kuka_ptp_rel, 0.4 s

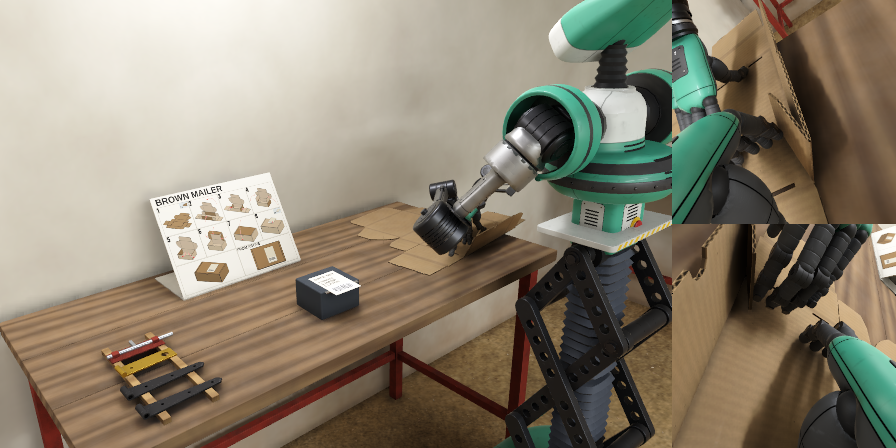R joints 50 35 -71 68 100 -55 -75, 482 -116 846, 2 3 -100, 3 100 3, 96, tips 14 -37 105, 21 130 107, 4 131 108, -13 131 104, -31 125 83. L joints 32 33 -57 100 58 -59 -25, 394 17 882, -1 3 -100, -30 95 3, 96, tips 15 12 123, 21 -106 124, 4 -107 125, -12 -107 121, -28 -104 102. Torso joints 381. Base. Camera -690 1292 1559, 75 -56 -34, -61 -79 -3

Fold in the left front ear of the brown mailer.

R: PTP_REL {A1 0.03, A2 -0.04, A3 -0.05, A4 0.03, A5 -0.06, A6 0.02, A7 0.10}
L: PTP_REL {A1 0.26, A2 4.71, A3 2.55, A4 0.82, A5 5.10, A6 -0.71, A7 -4.03}
L: SET_thumb({thumb_x -0.1, thumb_y 3.0, thumb_z -2.3})
L: SET_index({index_x 0.7, index_y -6.5, index_z -3.3})
L: SET_middle({middle_x 0.0, middle_y -3.2, middle_z -2.0})
L: SET_ring({ring_x 0.0, ring_y -3.2, ring_z -1.0})
L: SET_little({little_x 0.0, little_y -3.0, little_z -2.0})
